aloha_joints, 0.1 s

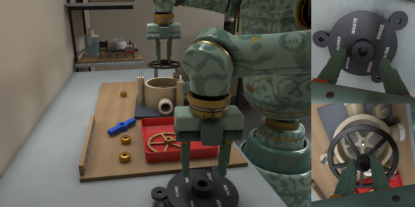R joints 112 10 -95 88 -114 107 139, 491 5 188, 0 0 -100, -100 10 0, 23. L joints 83 73 -78 89 117 -102 -49, 489 481 81, 0 -1 -100, -99 11 0, 57. Torso joints 252. Base. Camera 622 858 372, -11 -92 -37, -99 12 -2
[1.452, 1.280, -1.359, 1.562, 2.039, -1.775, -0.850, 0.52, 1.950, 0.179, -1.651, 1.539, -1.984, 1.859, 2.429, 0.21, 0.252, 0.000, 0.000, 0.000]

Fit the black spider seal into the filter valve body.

[1.453, 1.279, -1.359, 1.562, 2.038, -1.775, -0.849, 0.52, 1.920, 0.178, -1.662, 1.542, -2.001, 1.834, 2.444, 0.00, 0.252, 0.000, 0.000, 0.000]
